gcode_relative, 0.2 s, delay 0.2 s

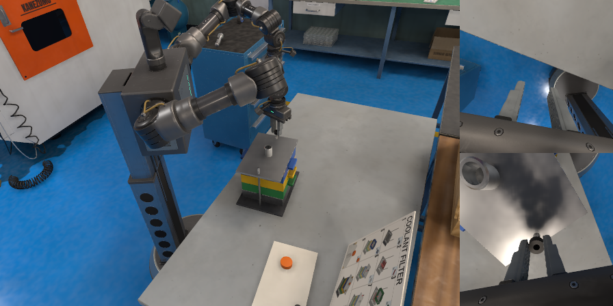R 476 -2 232, 0 1 -100, -70 72 1, 21. L 499 360 277, 0 0 -100, -35 -94 0, 35. Base. Camera 379 -1093 1041, -8 76 -64, 100 2 -9

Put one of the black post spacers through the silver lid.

T1 G91 G1 X0.2 Y0.1 Z-4.4 A0.0 B0.0 C0.0 S16.5
